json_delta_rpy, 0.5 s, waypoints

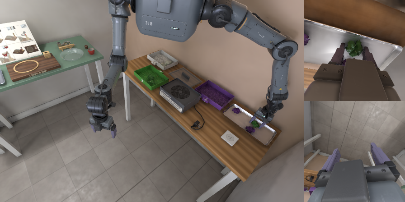R 516 -147 160, 0 0 -100, 0 -100 0, 94. L 34 730 16, 0 0 -100, 47 88 0, 55. Base. Camera 882 163 876, -67 -15 -73, -29 95 7

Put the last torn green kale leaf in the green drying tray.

{"left": {"position": {"x": -0.5, "y": -0.4, "z": 53.2}}}
